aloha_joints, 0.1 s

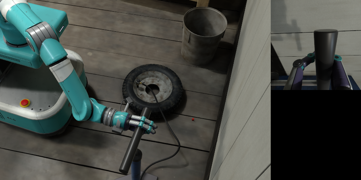R joints 33 72 61 -28 -60 46, 706 -279 592, 100 -1 -2, 2 1 100, 0, tips 0 1 120, 10 11 124, -10 11 125. Torso joints 181. Camera 807 -729 1482, -18 54 -82, 95 32 0
[0.583, 1.261, 1.073, -0.485, -1.052, 0.803, 0.00, 0.000, 0.001, 0.120, 0.010, 0.011, 0.124, -0.010, 0.011, 0.125, 0.181]

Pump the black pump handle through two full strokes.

[0.583, 1.316, 1.029, -0.464, -1.079, 0.809, 0.00, 0.000, 0.021, 0.106, 0.010, -0.015, 0.111, -0.010, -0.016, 0.111, 0.180]
